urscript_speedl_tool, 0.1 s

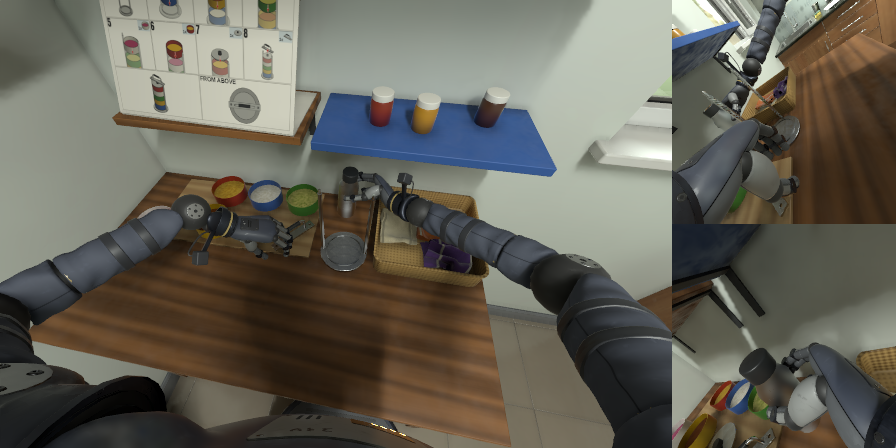R 41 542 551, -93 33 15, 16 0 99, 51, tips 15 12 125, 24 77 125, 7 78 125, -10 43 55, -22 42 51. L -159 584 359, 18 98 3, -97 18 -16, 40, tips 15 -20 125, 21 -75 125, 4 -75 125, -13 -75 122, -28 -77 109. Base. Head 8 52. Camera 697, 0 79 61, 100 0 0

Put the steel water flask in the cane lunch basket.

speedl(in_tool([0.026, 0.033, -0.055, -0.19, 0.07, 0.08]), a=5) # right
rq_move(160) # right
set_thumb([0.000, 0.000, 0.000]) # right
set_index([0.000, 0.000, 0.000]) # right
set_middle([0.000, 0.000, 0.000]) # right
set_ring([0.000, 0.000, 0.000]) # right
set_little([0.000, 0.000, 0.000]) # right
speedl(in_tool([0.000, 0.000, 0.000, 0.00, 0.00, 0.00]), a=5) # left
rq_move(148) # left
set_thumb([0.000, 0.000, 0.000]) # left
set_index([0.000, 0.000, 0.000]) # left
set_middle([0.000, 0.000, 0.000]) # left
set_ring([0.000, 0.000, 0.000]) # left
set_little([0.000, 0.000, 0.000]) # left
set_base([0.000, 0.000, 0.00])
set_head([0.00, 0.00])
